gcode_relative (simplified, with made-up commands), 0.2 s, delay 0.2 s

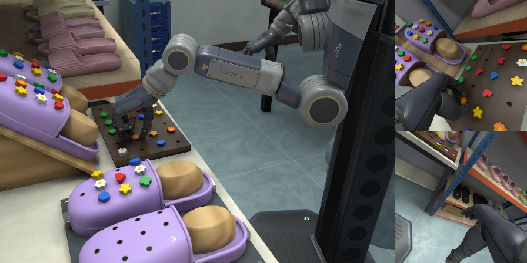R 139 -288 12, 0 0 -100, 100 0 0, 96, tips 15 -12 123, 21 106 124, 4 106 125, -13 107 122, -28 104 102. L 521 113 34, 0 0 -100, -97 24 0, 15, tips 15 -29 124, 24 -58 126, 6 -60 126, -10 -40 66, -21 -39 59. Base. Camera 456 934 523, -8 -86 -51, -100 9 1

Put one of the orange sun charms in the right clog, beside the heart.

T2 G91 G1 X-0.5 Y0.2 Z7.8 A0.0 B0.0 C0.0 S0.4
T2 M100 (thumb) 0.1 -1.1 -0.2
T2 M100 (index) 0.4 2.0 -0.3
T2 M100 (middle) 0.1 1.5 -0.2
T2 M100 (ring) 0.0 0.0 -2.1
T2 M100 (little) -0.1 0.0 -1.4
